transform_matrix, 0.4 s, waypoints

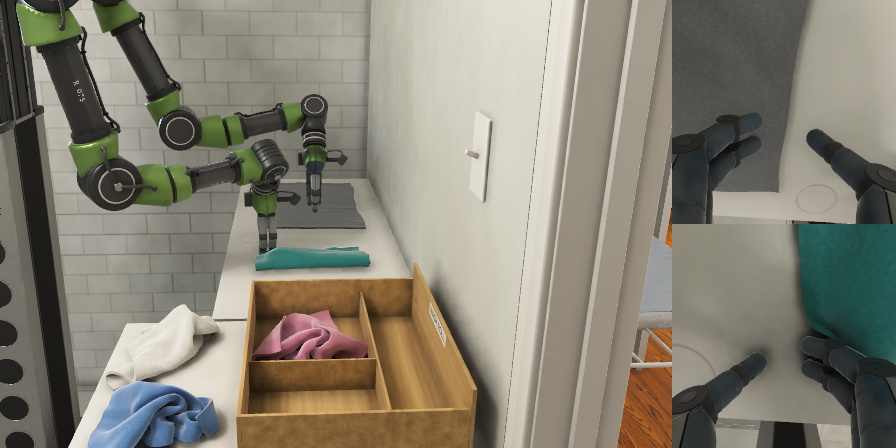R 437 63 20, 0 0 -100, 18 -98 0, 30, tips 0 -24 145, 12 23 147, -12 22 147. L 561 238 72, 0 0 -100, 0 -100 0, 38, tips 0 29 145, 12 -27 146, -12 -27 146. Base. Camera 494 -1484 602, 7 94 -32, 100 -7 1
right matrix: 0.984 0.177 0.000 0.437 0.177 -0.984 0.004 0.063 0.001 -0.004 -1.000 0.020; gripper: 0.030; thumb: 0.000 -0.024 0.145; index: 0.012 0.023 0.147; middle: -0.012 0.022 0.147
left matrix: 1.000 0.005 -0.001 0.561 0.005 -1.000 -0.002 0.238 -0.001 0.002 -1.000 0.072; gripper: 0.038; thumb: 0.000 0.029 0.145; index: 0.012 -0.027 0.146; middle: -0.012 -0.027 0.146
base: 0.000 0.000 0.000

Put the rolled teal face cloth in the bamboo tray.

right matrix: 0.991 0.132 0.004 0.438 0.132 -0.991 -0.004 0.065 0.003 0.004 -1.000 0.051; gripper: 0.082; thumb: 0.000 -0.051 0.146; index: 0.012 0.050 0.147; middle: -0.012 0.050 0.147
left matrix: 1.000 0.005 -0.001 0.561 0.005 -1.000 -0.002 0.238 -0.001 0.002 -1.000 0.071; middle: -0.012 -0.027 0.147
